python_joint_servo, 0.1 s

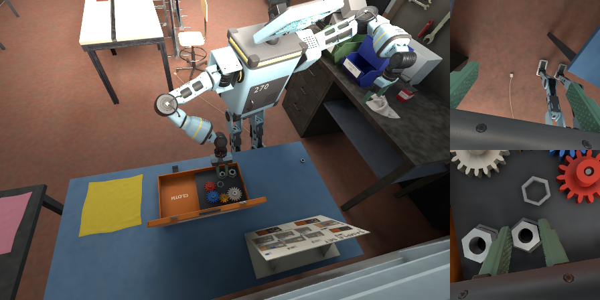R joints 79 83 -114 129 -156 54 -91, 330 -411 44, 46 -13 -88, -26 -97 1, 34. L joints -20 131 28 94 125 -80 21, 440 406 377, 0 0 -100, 0 -100 0, 110. Torso joints 510. Base. Camera 790 -706 1041, -49 32 -81, 48 88 5
right.servo_j([1.382, 1.457, -1.982, 2.248, -2.726, 0.945, -1.589])
right.gripper.move(0.034)
left.servo_j([-0.348, 2.287, 0.486, 1.640, 2.176, -1.405, 0.371])
left.gripper.move(0.110)
torso.move(0.510)
base.move(0.000, 0.000, 0.000)

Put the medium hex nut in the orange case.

right.servo_j([1.381, 1.456, -1.982, 2.248, -2.728, 0.946, -1.587])
right.gripper.move(0.049)
left.servo_j([-0.346, 2.287, 0.486, 1.639, 2.177, -1.406, 0.370])
